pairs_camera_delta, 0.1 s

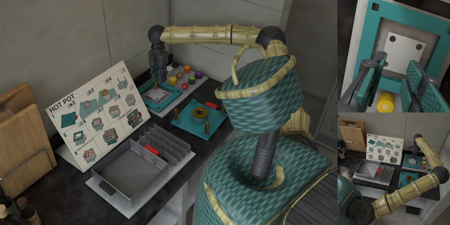R -47 -168 1676, 1 75 66, -79 -40 47, 32. Base. Camera 1121, -1 -74 -67

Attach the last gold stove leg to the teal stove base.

position x=-13 y=-19 z=+24 rotation rx=+0.9 ry=+0.0 rz=+0.1 grip=+2 | base forward=+0 left=+0 turn_left=+0.0
